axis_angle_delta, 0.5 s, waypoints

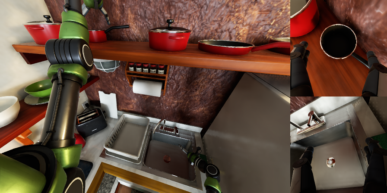R 572 -222 239, 74 7 -67, -13 -96 -24, 126, tips 0 -75 146, 12 74 147, -12 74 147. L 732 496 1078, 41 50 -77, 78 -63 0, 126, tips 0 81 142, 12 -81 143, -12 -81 143. Camera 119 24 1069, 77 21 -60, 26 -96 0

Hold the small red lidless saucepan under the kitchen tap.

right position: 0.0 0.0 0.0; rotation: 0.45 -0.88 0.17 0.1
left position: 3.1 3.8 -5.9; rotation: -0.84 0.54 0.02 0.8; thumb: 0.0 0.0 0.0
